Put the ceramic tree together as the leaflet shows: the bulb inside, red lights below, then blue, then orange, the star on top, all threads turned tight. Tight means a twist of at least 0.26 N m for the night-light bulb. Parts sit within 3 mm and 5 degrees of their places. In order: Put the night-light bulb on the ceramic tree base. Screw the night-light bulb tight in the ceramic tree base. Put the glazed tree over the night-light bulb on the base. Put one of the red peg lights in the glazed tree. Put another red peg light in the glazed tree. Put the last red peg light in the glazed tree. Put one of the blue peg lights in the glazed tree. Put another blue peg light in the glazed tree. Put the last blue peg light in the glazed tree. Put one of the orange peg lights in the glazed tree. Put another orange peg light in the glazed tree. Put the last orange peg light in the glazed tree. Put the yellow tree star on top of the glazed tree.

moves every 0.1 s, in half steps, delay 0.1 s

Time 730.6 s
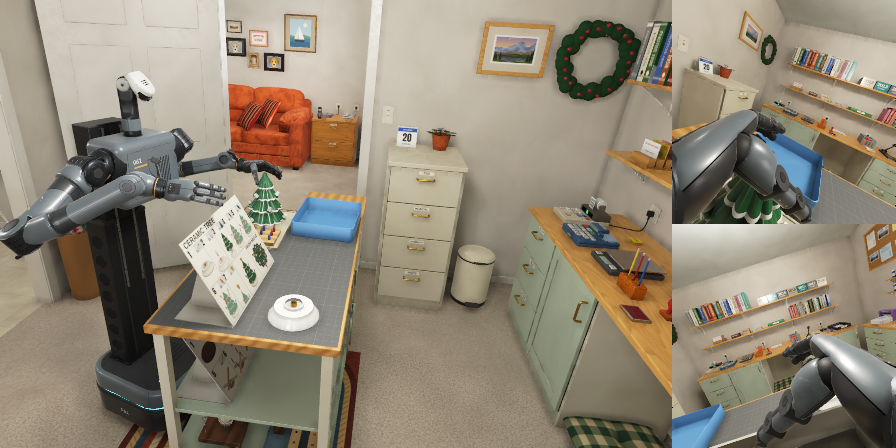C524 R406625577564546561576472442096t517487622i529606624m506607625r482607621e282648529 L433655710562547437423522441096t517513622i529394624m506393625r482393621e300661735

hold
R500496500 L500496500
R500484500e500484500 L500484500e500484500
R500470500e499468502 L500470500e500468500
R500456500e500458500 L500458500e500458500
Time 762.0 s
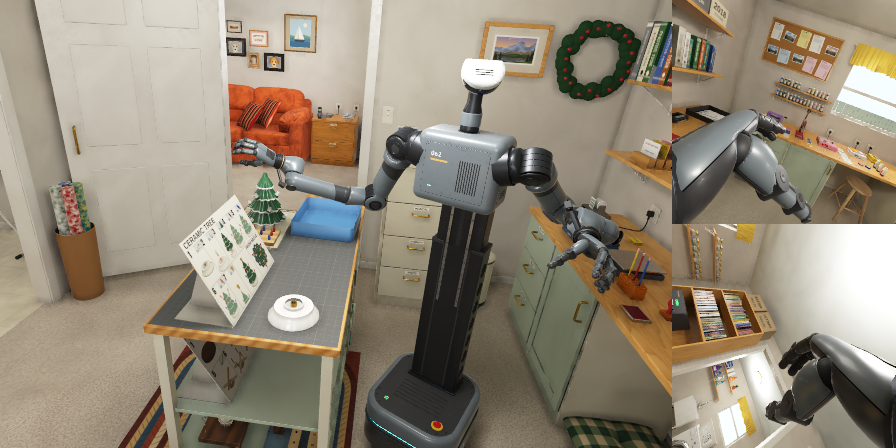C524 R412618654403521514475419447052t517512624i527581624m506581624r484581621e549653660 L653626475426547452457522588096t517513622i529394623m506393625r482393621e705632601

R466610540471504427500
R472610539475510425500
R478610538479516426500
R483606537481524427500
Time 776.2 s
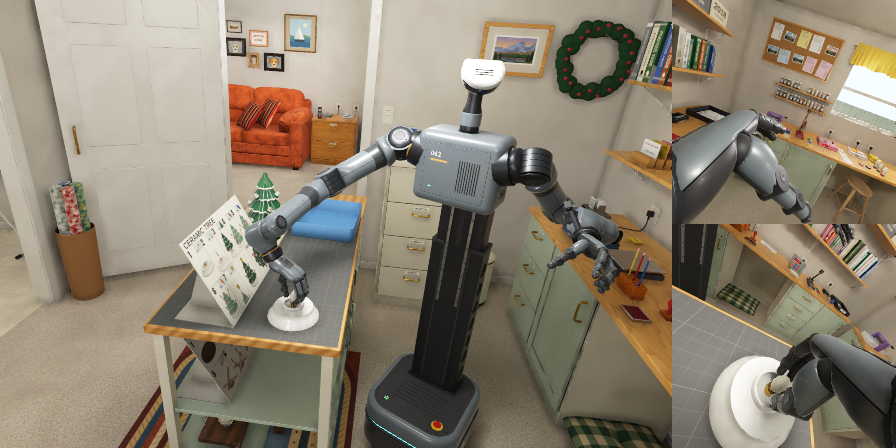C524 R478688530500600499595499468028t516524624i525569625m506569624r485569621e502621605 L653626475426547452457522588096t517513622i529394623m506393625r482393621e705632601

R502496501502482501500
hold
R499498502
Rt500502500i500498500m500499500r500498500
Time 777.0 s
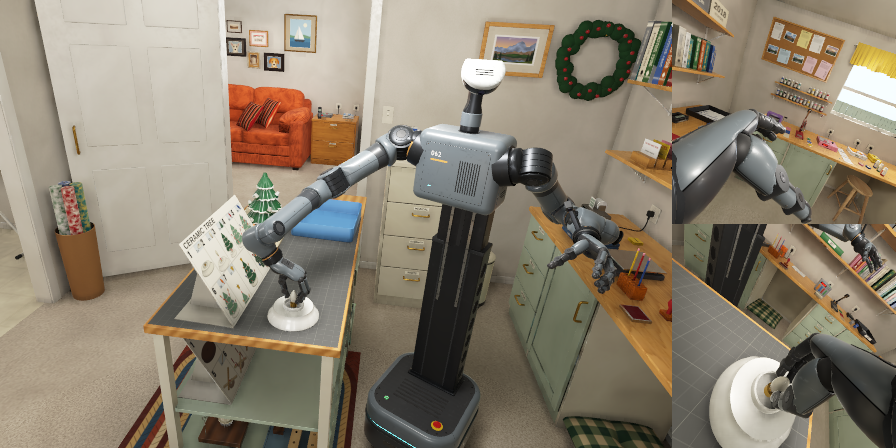C524 R478688531500600500599500488020t517529624i525565625m506566624r486565621e504619597 L653626475426547452457522588096t517513622i529394623m506393625r482393621e705632601

Rt500499500i500499500m500496500r500495500
R499500502m500496500r500495500
Rm500496500r500495500
R499500502501502498500t501504499i500496499m500500499
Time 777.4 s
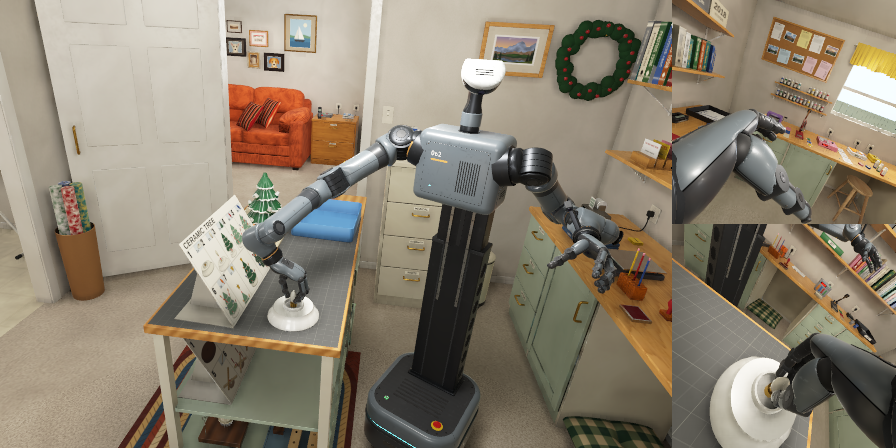C524 R478688531500600500599500488017t516529624i525564625m506562624r486559621e504619597 L653626475426547452457522588096t517513622i529394623m506393625r482393621e705632601

R499500502500520500500t501510498i499493498m500499499
R499502502500546500500t502514496i499491497m500498498
R497502500500574500500t501512497m500497499
R497502500499594502500t502512497i499491498
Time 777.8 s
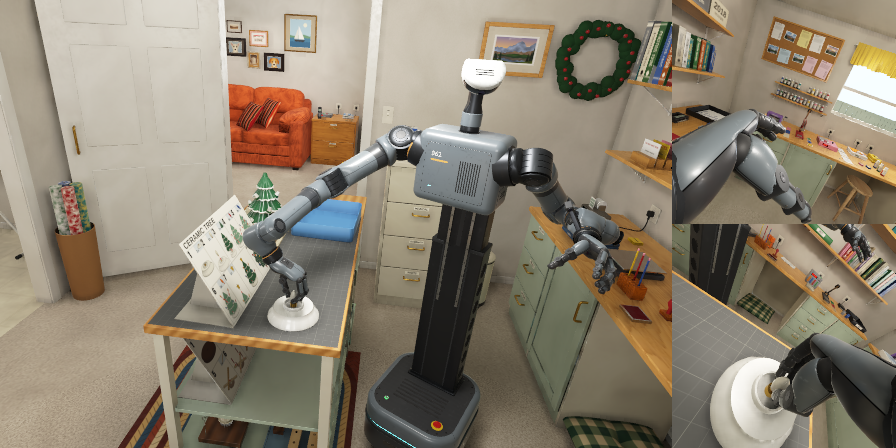C524 R478688531500600501596500472014t516531623i525563625m506561624r487556621e503621604 L653626475426547452457522588096t517513622i529394623m506393625r482393621e705632601

R497500500499604502500t502513496i499490497m500496499e494524626
R497502500499606502500t502515495i499488496m500495498
R497502500499604502500
R496502502499598502500
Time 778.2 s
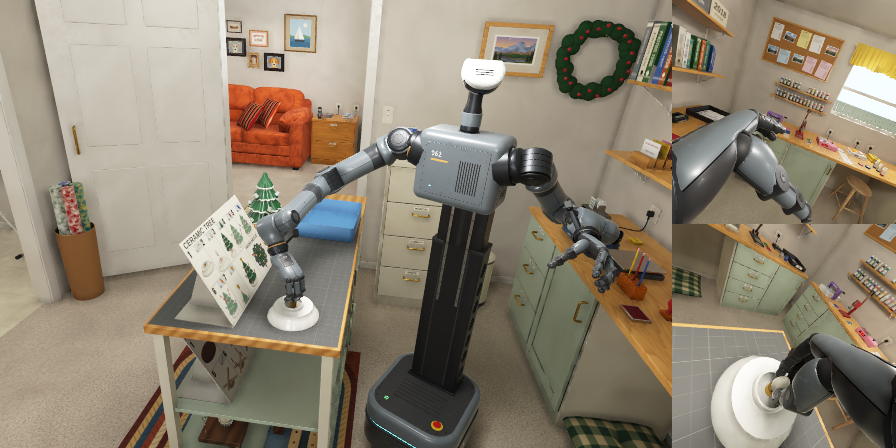C524 R478688531500600501553501415013t516532623i525563625m506561624r487556621e502626628 L653626475426547452457522588096t517513622i529394623m506393625r482393621e705632601

R497502500499596502500
R498502499499594502500e538544537
R500502500499598502500
R500502500500602503500
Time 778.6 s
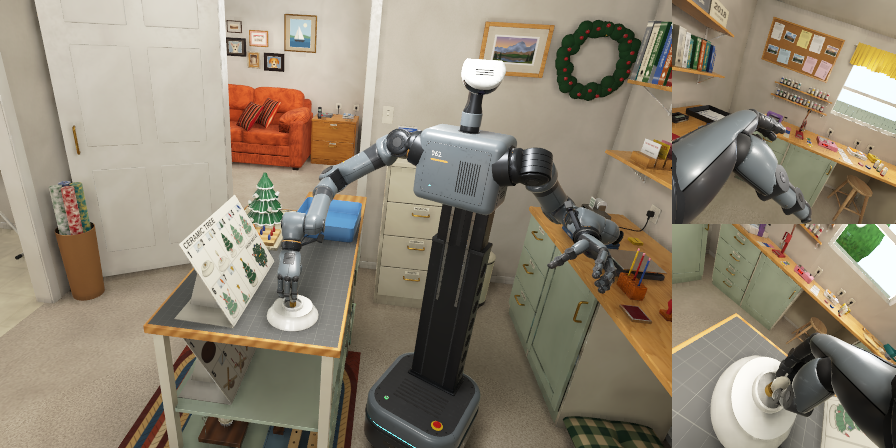C524 R478688531501600500484500401013t516532623i525562625m506561624r487556621e506631640 L653626475426547452457522588096t517513622i529394623m506393625r482393621e705632601

R498502499500606503500
R500502500500608503500
R500502500500606503500
R500502500502606501500
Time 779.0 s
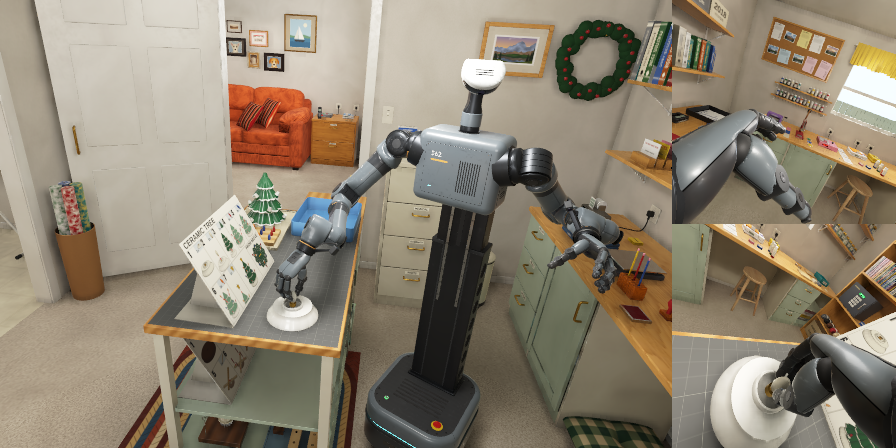C524 R478688531501600499420500440013t515532623i525562625m506561624r487556621e519646635 L653626475426547452457522588096t517513622i529394623m506393625r482393621e705632601

R500502500503608502500t504516495m500496499
R500502500504606501500e535506392
R503502500504598501500
R503500500504582501500
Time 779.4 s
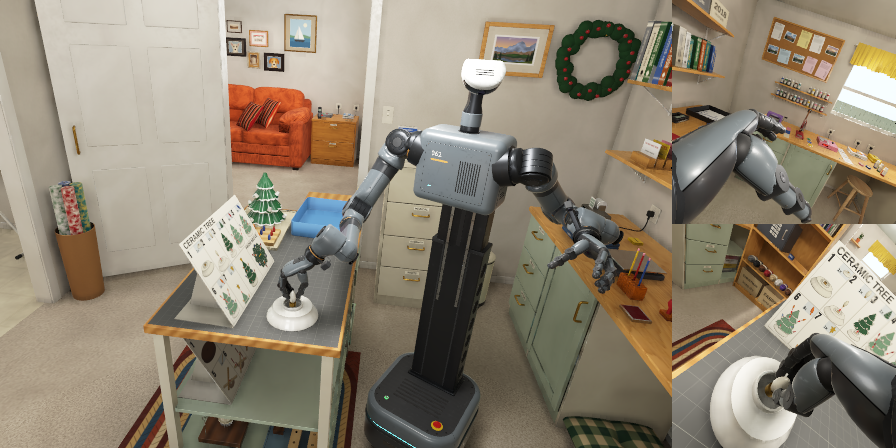C524 R478688531500600498401500514013t516532623i525562624m506561624r487556621e529651615 L653626475426547452457522588096t517513622i529394623m506393625r482393621e705632601

R504500501503556500500
R503500502502528501500
Rt503513496i499491497m500497498
Rt503511497i499491498m500498499
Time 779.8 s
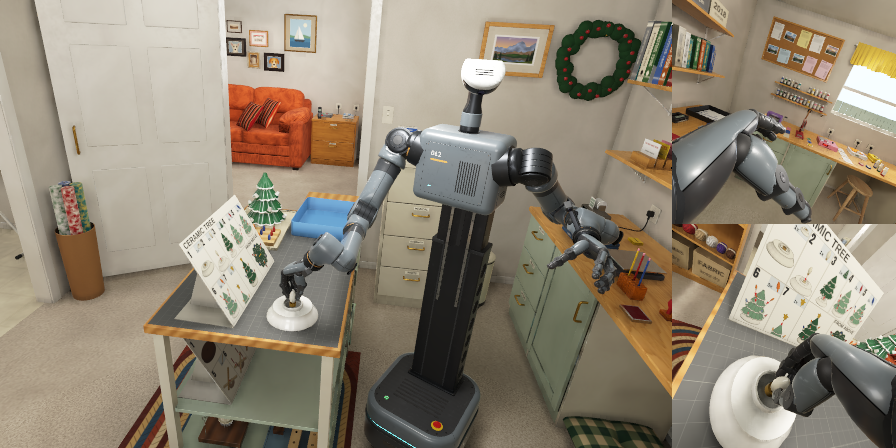C524 R477688531499600500416499554013t516532623i525562625m506561624r487556621e532649602 L653626475426547452457522588096t517513622i529394623m506393625r482393621e705632601

R502500501501500498500t503513496i499490497m500497499
Rt503515496i499489497
Rt503515495
Rt501508498i499494498m500498499
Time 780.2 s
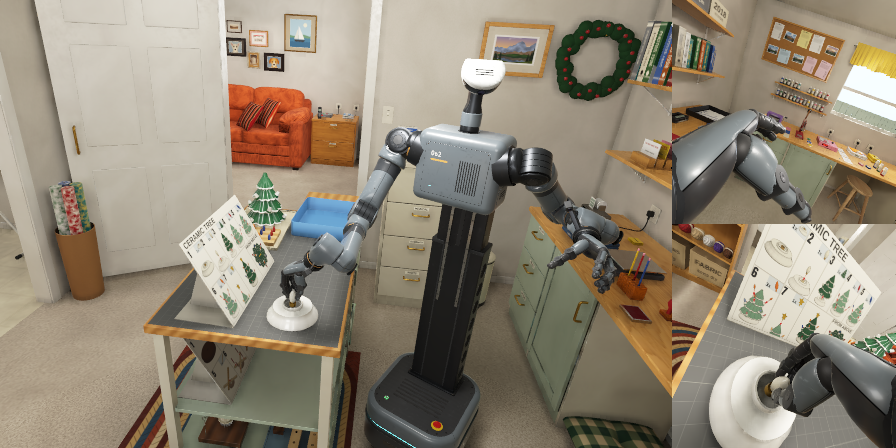C524 R478688531499600500416499555013t517532623i525563625m506561624r487556621e532649601 L653626475426547452457522588096t517513622i529394623m506393625r482393621e705632601

Rt500501500i500499500m500499500
R502498501t500499500i500501500m500501500r500501500
Rt500498500i500501500m500502500r500502500
R499500502500488500500t500498500i500502500m500502500r500503500
R496500502498464499500t500497500i500502500m500503500r500503500
R496500502498438499500t500495500i500505500m500505500r499509500
R496500502498414499500i500504499m500505500r499510500e469506591
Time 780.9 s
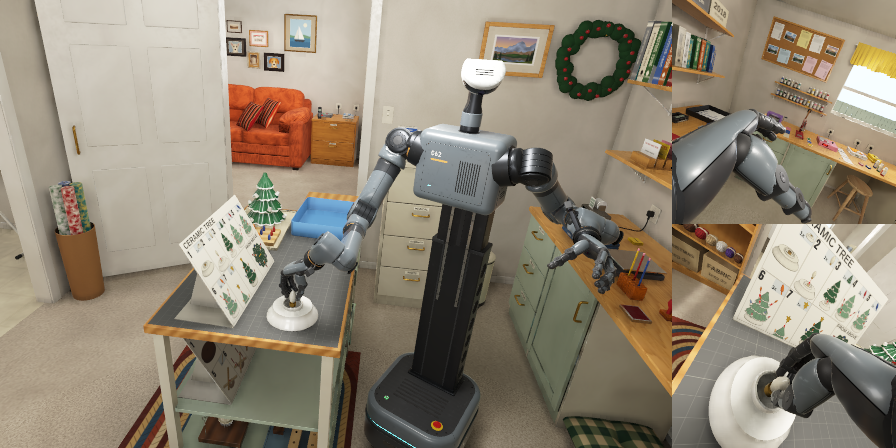C524 R477688531500600500410500544020t517529623i525566625m506564625r486559621e531650605 L653626475426547452457522588096t517513622i529394623m506393625r482393621e705632601

R496500502498398499500i500502499r499508500
R499500502498394499500
R500498500498394499500e457476595
R498498499498394499500
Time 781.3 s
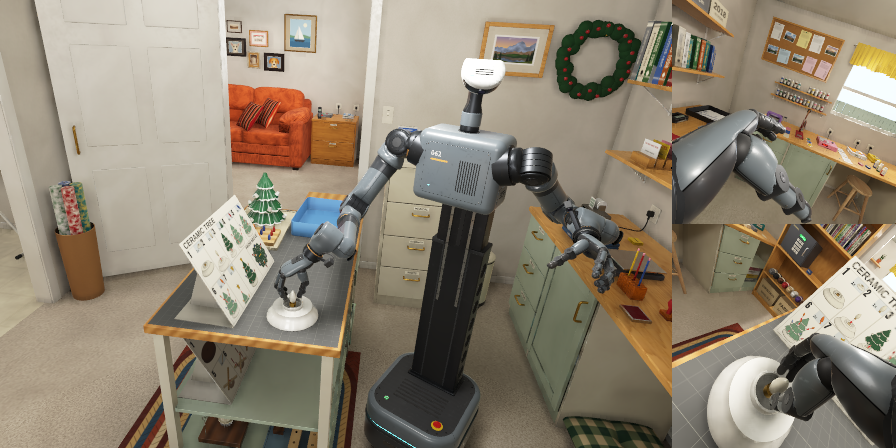C524 R477688531500600500403500477028t517525623i526569624m506569625r485569621e525650625 L653626475426547452457522588096t517513622i529394623m506393625r482393621e705632601

R498498499498394499500
R498498499497394498500
R498498499498396496500
R497496498498402496500
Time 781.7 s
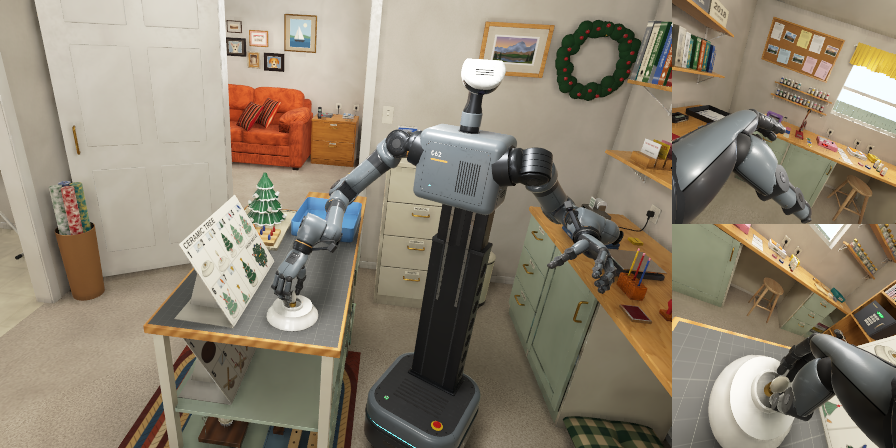C524 R477688531500600500448500414028t517525623i526569624m506569625r485569621e514640640 L653626475426547452457522588096t517513622i529394623m506393625r482393621e705632601

R496498499498402499500
R496498499498404499500
R498496499500404497500
R501494496498400496500
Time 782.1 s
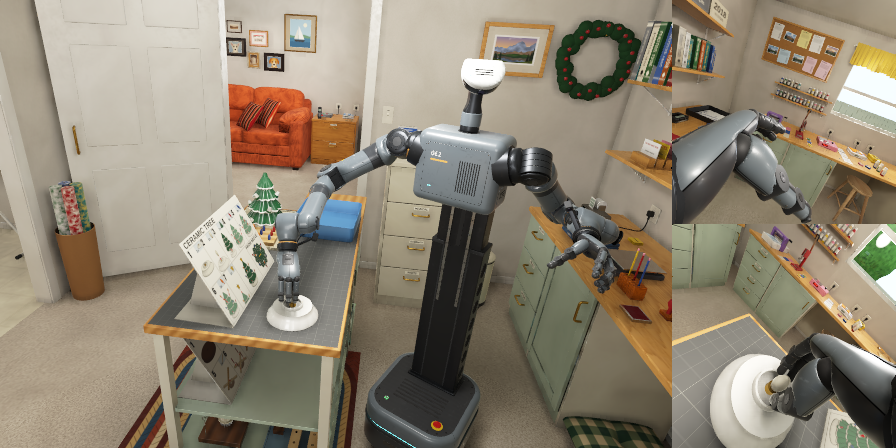C524 R477689532499600501518501402028t517525623i526569624m506569625r485569621e503627637 L653626475426547452457522588096t517513622i529394623m506393625r482393621e705632601

R503496495499396494500
R503496495501394496500
R502496497500398497500
R502496497500412497500
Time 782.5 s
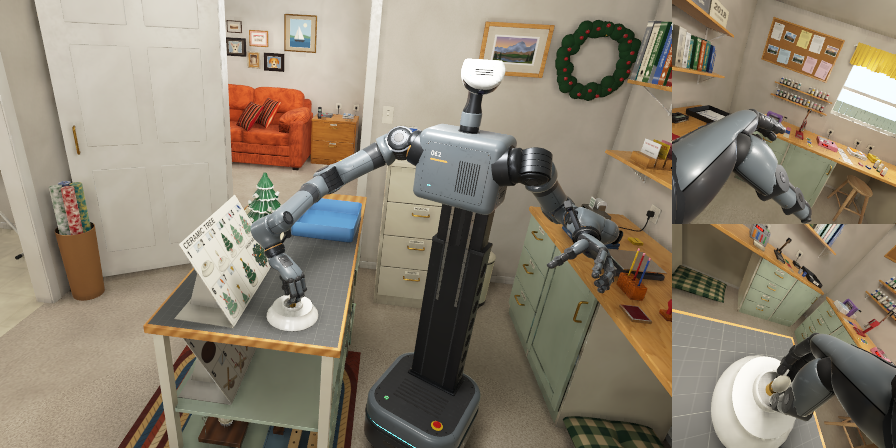C524 R477689531500600500581500441028t517525623i526569624m506569625r485569621e500623616 L653626475426547452457522588096t517513622i529394623m506393625r482393621e705632601

R504496498501430498500
R503496500503460500500
R500496500502486501500
R499498502
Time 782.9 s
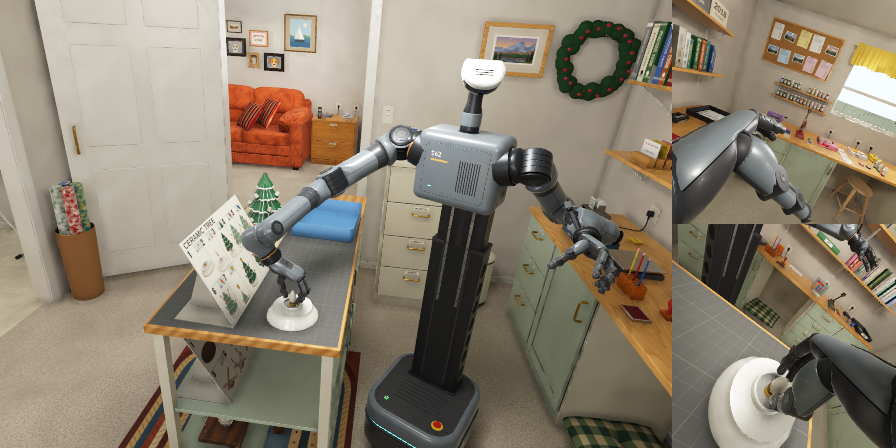C524 R477688531501600500599499487028t517525623i526569624m506569625r485569621e504618597 L653626475426547452457522588096t517513622i529394623m506393625r482393621e705632601

hold
Rt500503500i500498500m500497500r500497500
R501502498t500505500i500496500m500495500r500495500
R500504497m500495500
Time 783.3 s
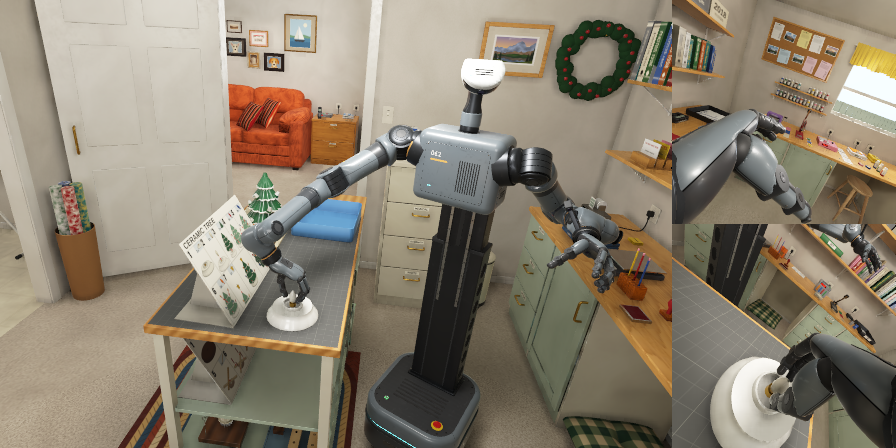C524 R477688531500600500599500488027t517525623i526569624m506568625r485568621e504618597 L653626475426547452457522588096t517513622i529394623m506393625r482393621e705632601

Rt500504500i500496500m500495500r500495500
Rt500503500i500496500m500495500r500495500
Rt500503500i500496500m500495500r500495500
Rt500498500i500501500m500495500r500495500
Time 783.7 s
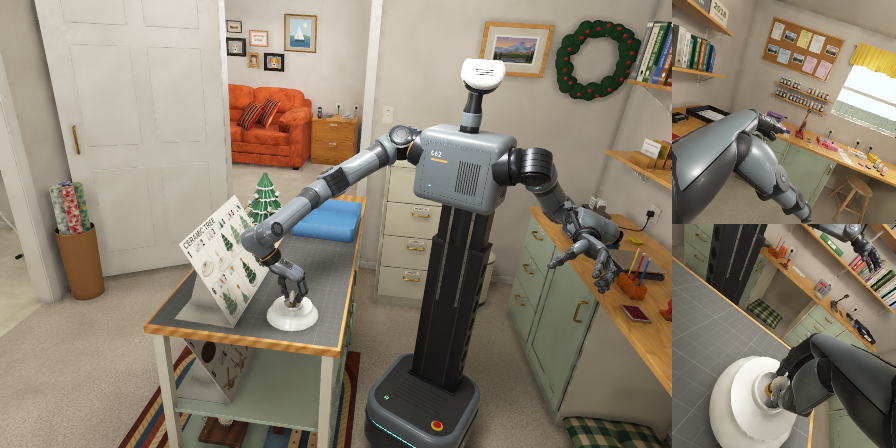C524 R477689531500600500599500488017t517530623i525565625m506562625r486562621e504618596 L653626475426547452457522588096t517513622i529394623m506393625r482393621e705632601

Rt500504499i500498499m500499499
R499502502502504501500t501510497i500495498m500498498
R499502502502526501500t501513496i499493498
R499500502500552500500t502511497m500497499
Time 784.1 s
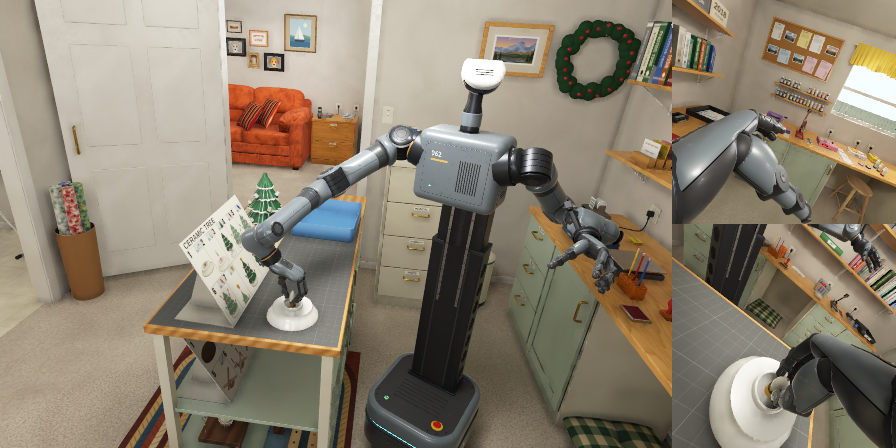C524 R477689531500600501599500487015t516531623i525564624m506560625r487557621e504618596 L653626475426547452457522588096t517513622i529394623m506393625r482393621e705632601

R499500502499580502500t502511497m500497499
R499500502499598502500t502512496i499492498m500496498e483526623
R499500502499604502500t502514496i499491498
R497502500500606500500
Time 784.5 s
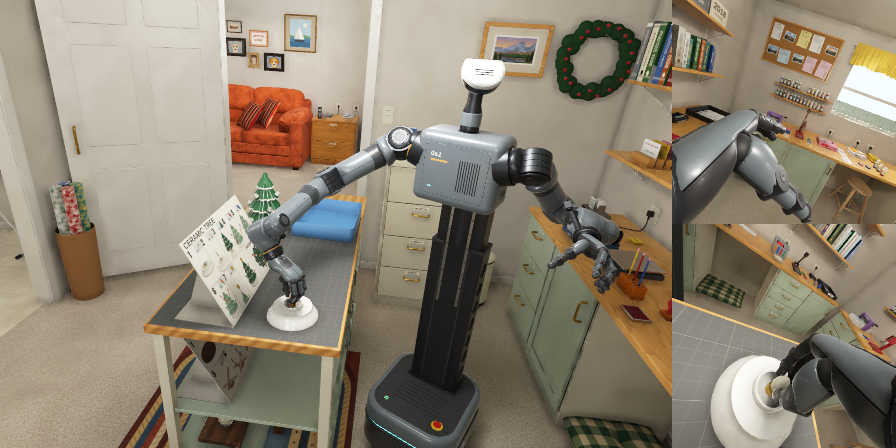C524 R477689531500600501579501438013t516532623i525564624m506560624r487557621e501623616 L653626475426547452457522588096t517513622i529394623m506393625r482393621e705632601

R497502500499602502500i499490497
R497502500499596502500t502514496e526532573
R497502500499596502500
R498502499499596502500e547556534
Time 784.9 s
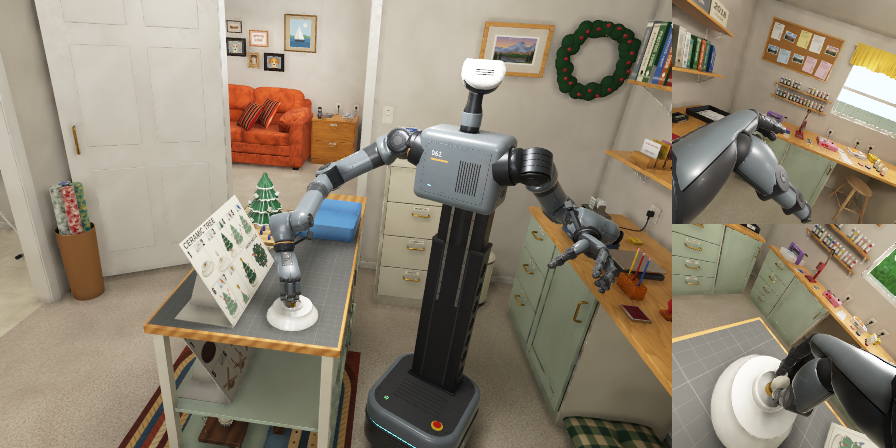C524 R477689531501600501515501401013t516532623i525564624m506560624r487557621e503627636 L653626475426547452457522588096t517513622i529394623m506393625r482393621e705632601

R498502499498598503500
R498502499500604503500
R498502499500606503500
R498502499500608503500
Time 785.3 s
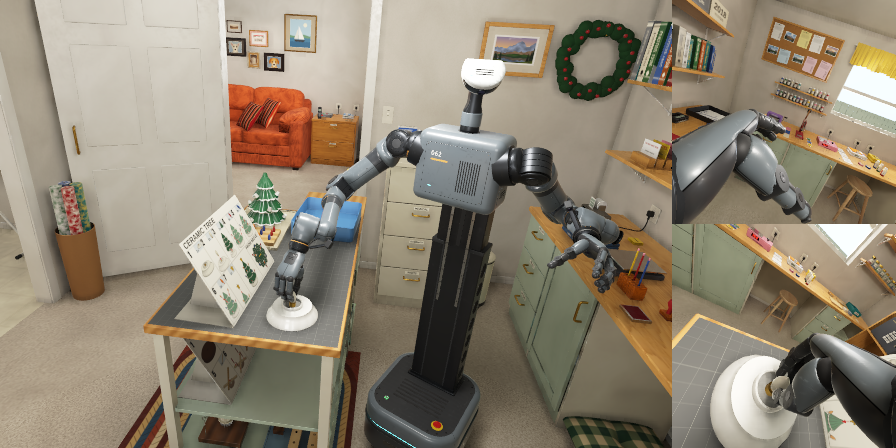C524 R477689531502600500446501416013t516532623i525563624m506560624r487557621e514640639 L653626475426547452457522588096t517513622i529394623m506393625r482393621e705632601

R498502499502606504500
R500502500503606502500
R500502500503606502500t504515495e538516399
R501502498503606502500
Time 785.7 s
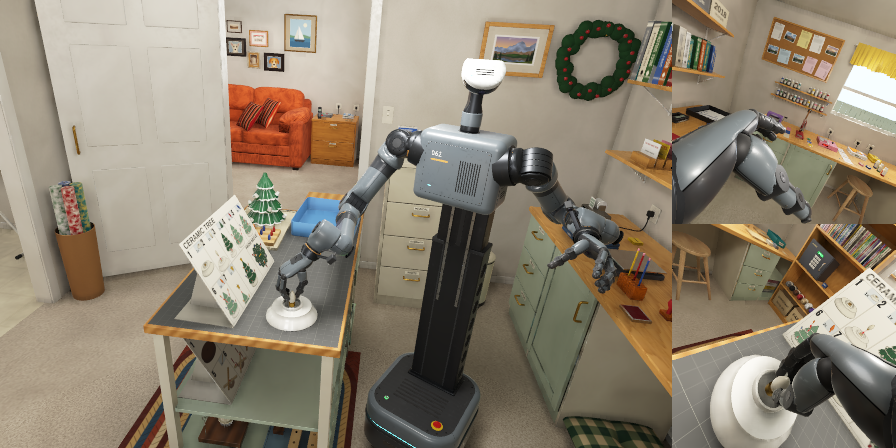C524 R477689531501600498402500480013t516532623i525563624m506560624r487557621e526651625 L653626475426547452457522588096t517513622i529394623m506393625r482393621e705632601

R503502500503596502500
R503500500503578500500
R502500501503550500500
R502500501503520500500
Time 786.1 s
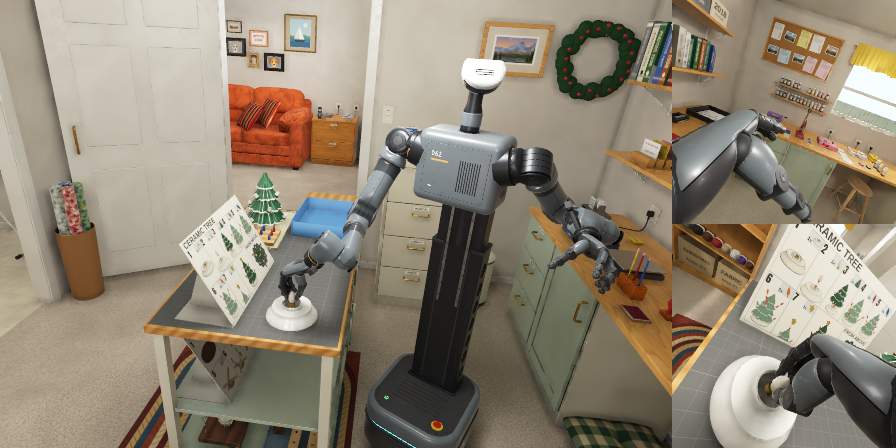C524 R477689531500600498412501547013t517532623i525563624m506559624r487557621e532650605 L653626475426547452457522588096t517513622i529394623m506393625r482393621e705632601

hold
hold
Ri499491497m500497499
Rt501507498i500496499m500499500
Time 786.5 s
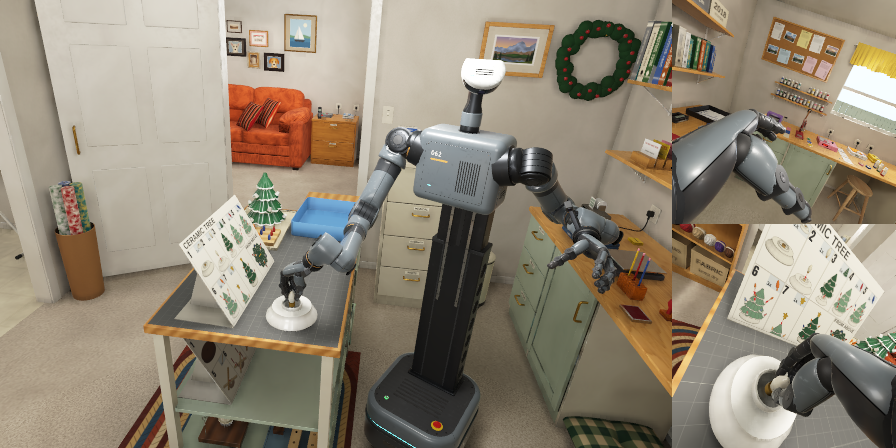C524 R477689531500600499416500555013t517532623i525564624m506559624r487557621e533649602 L653626475426547452457522588096t517513622i529394623m506393625r482393621e705632601

Rt500499500i500499500m500501500
R499498502i500501500r500501500
R499498502500496500500t500498500i500501500m500502500r500502500
R497500500500476500500t500498500i500502500m500502500r500503500
R494500501500450500500t500497500i500503500m500504500r500504500e480510555
R496500502498422499500t500496500i500504500m500506500r499510500
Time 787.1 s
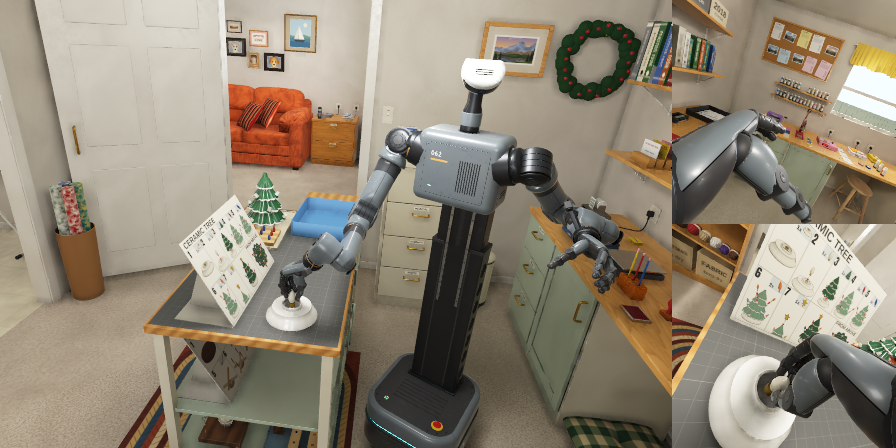C524 R477689531500600500413500548018t517529623i525566625m506562624r486559621e532650604 L653626475426547452457522588096t517513622i529394623m506393625r482393621e705632601

R498500503498404499500t500496500i500502500m500506500r499509500
R499500502498396499500t500497500e464494602
R498498499498396499500t500499500
R498498499500396497500
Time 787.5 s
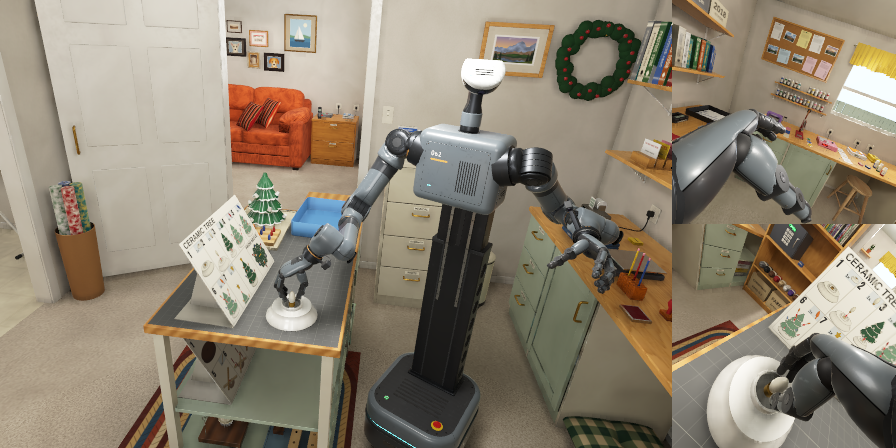C524 R476689532500600500401500485027t517525623i526569625m506568624r485568621e526651623 L653626475426547452457522588096t517513622i529394623m506393625r482393621e705632601

R498498499500396497500e449456574
R498498499497394498500
R498498499497396498500
R498498499497398498500
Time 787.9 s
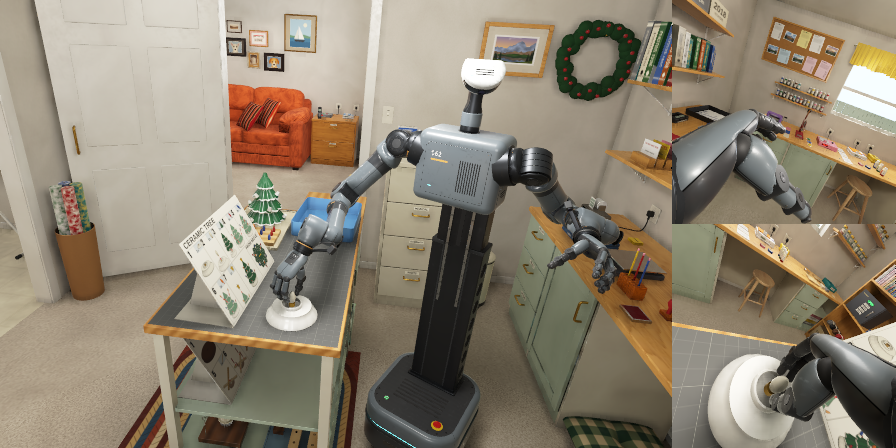C524 R476689531500600501440501420028t517524623i526569625m506569624r485569621e515642638 L653626475426547452457522588096t517513622i529394623m506393625r482393621e705632601

R498498499500402497500
R497496498500402497500
R497496498498402496500
R500496497498398496500
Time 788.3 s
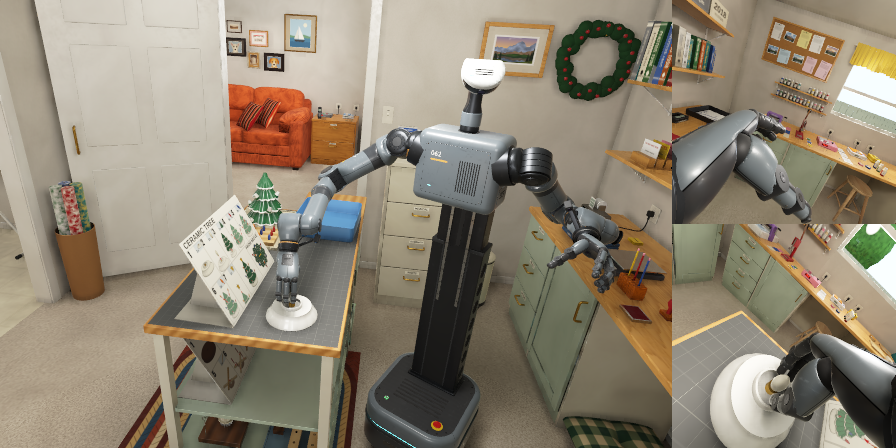C524 R476689532500600502509502400028t517524623i526569625m506569624r485569621e504628637 L653626475426547452457522588096t517513622i529394623m506393625r482393621e705632601

R502496497498396496500
R503496495498396496500
R503496495500396497500
R503496495501408498500
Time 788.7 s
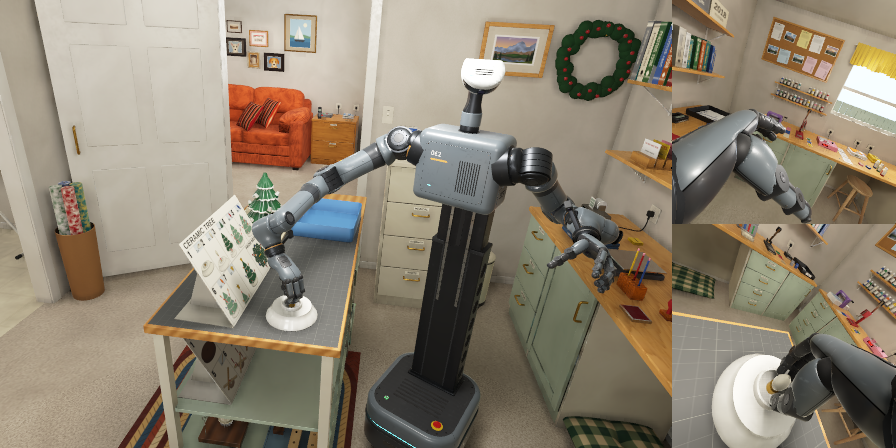C524 R476689532500600500575500434028t517524623i526569625m506569624r485569621e501624619 L653626475426547452457522588096t517513622i529394623m506393625r482393621e705632601

R504494498501426498500
R503496500501456498500
hold
hold
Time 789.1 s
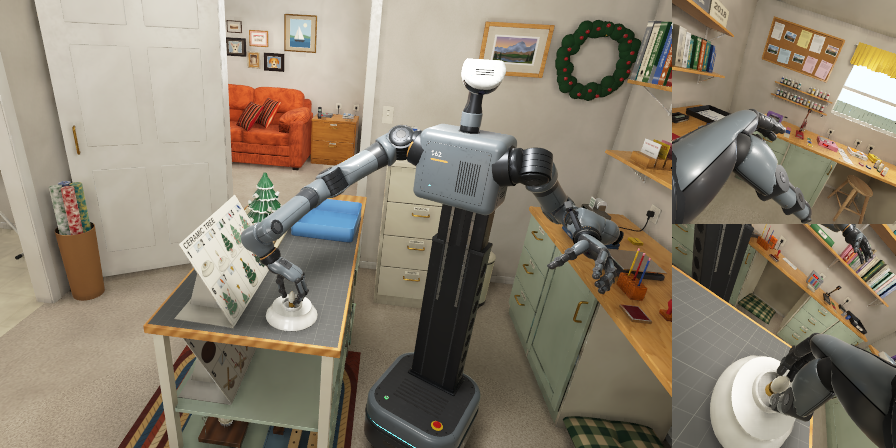C524 R476689531500600500598500481028t517524623i526569625m506569624r485569621e503619599 L653626475426547452457522588096t517513622i529394623m506393625r482393621e705632601

hold
Rt500501500i500498500r500498500
R502500501t500505500i500495500m500496500r500495500
hold
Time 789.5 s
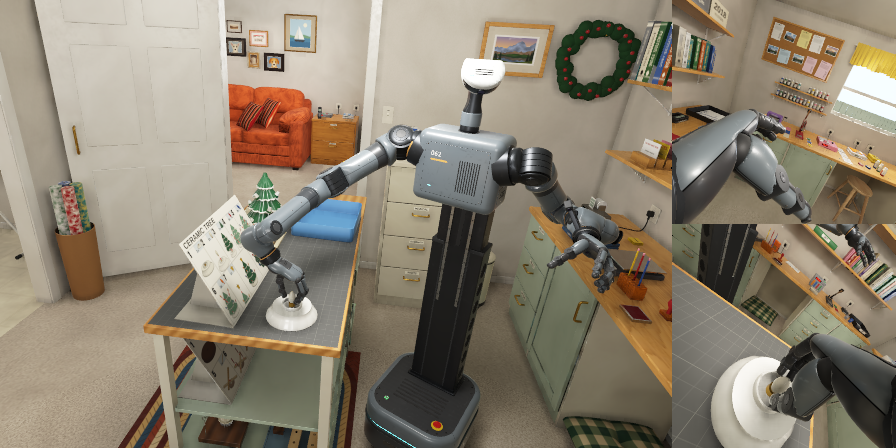C524 R476689531500600500598500482027t517525623i525568625m506569624r485569621e504618598 L653626475426547452457522588096t517513622i529394623m506393625r482393621e705632601

Ri500495500m500496500r500495500
R500500500500498500500t500503500i500495500m500496500r500495500
Ri499495500m500496501r500495500
Rt500499500i500500499m500496500r500495500
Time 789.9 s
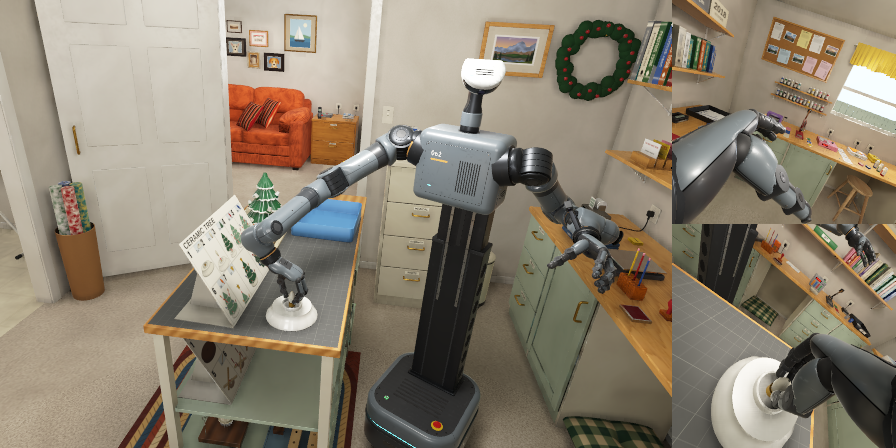C524 R476689531500600500598500483018t517529623i525563625m506564624r486562621e504618598 L653626475426547452457522588096t517513622i529394623m506393625r482393621e705632601

R500500500500504500500t500501500i500497499m500501500r500495500
R497500500500526500500t501507498i500494498m500500499
R497500500499552502500t501513497i499491498m500498499
R497500500499576502500t501510497i499492498
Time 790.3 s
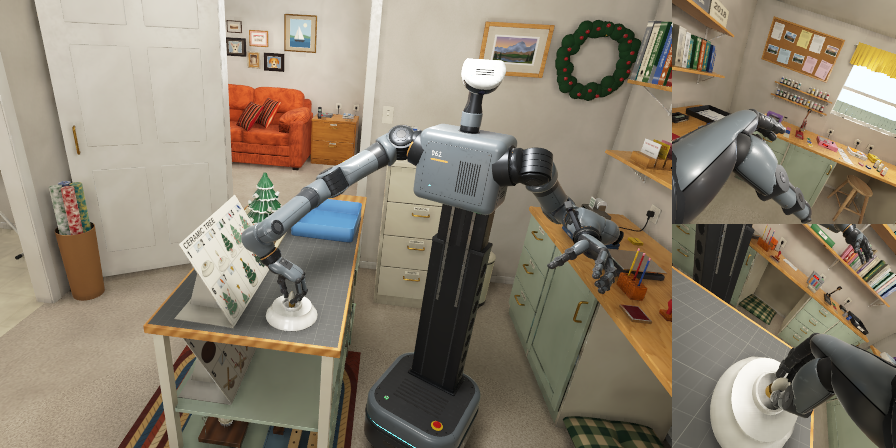C524 R476689531500600501597500475016t517529623i525562625m506562624r487556621e503619601 L653626475426547452457522588096t517513622i529394623m506393625r482393621e705632601

R497500500499594502500t501510498i499491498m500497499
R497502500500602500500t502511497i499490497
R496502499500604500500t502513496i499489496m500496498e502512607
R494502501500602503500t503514495i499488496
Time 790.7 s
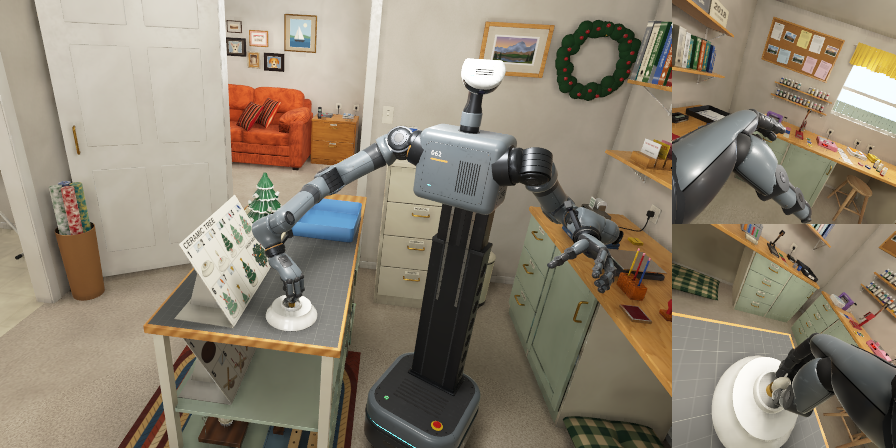C524 R477689531500600501563501422014t516532623i525562625m506562624r487556621e501625623 L653626475426547452457522588096t517513622i529394623m506393625r482393621e705632601

R497502500499600502500e526530573
R500502500497598500500t503514496e544552551
R500502500499600502500
R500502500500600503500
